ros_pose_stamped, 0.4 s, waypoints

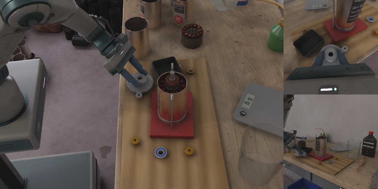R 520 28 50, 60 -38 -71, -53 -85 0, 44. Camera 502 -737 868, 2 65 -76, 99 -10 -6
pose: {position: {x: 0.5198, y: 0.0277, z: 0.0505}, orientation: {x: 0.889, y: -0.256, z: 0.366, w: 0.107}}
gripper: {position: 0.0443}

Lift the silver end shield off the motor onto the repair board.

pose: {position: {x: 0.5190, y: 0.0277, z: 0.0389}, orientation: {x: 0.889, y: -0.256, z: 0.365, w: 0.106}}
gripper: {position: 0.0344}
